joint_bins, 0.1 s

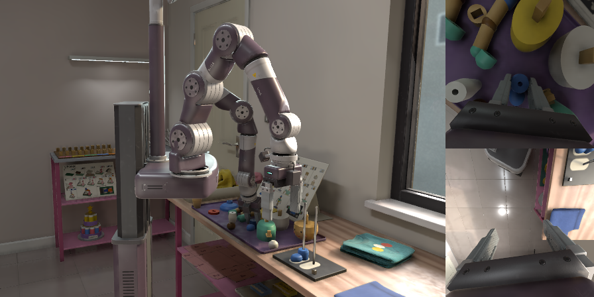R joints 40 17 11 122 0 30 14, 303 -395 288, 0 0 -100, 81 58 0, 94. L joints 1 20 92 70 -127 24 4, 321 264 34, 21 33 -92, 84 -54 0, 37. Torso joints 830. Base. Camera 92 -1397 606, 5 99 -15, 100 -5 1

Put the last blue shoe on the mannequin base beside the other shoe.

128 128 128 128 128 128 128 255 129 120 127 136 129 127 126 72 128 128 128 128
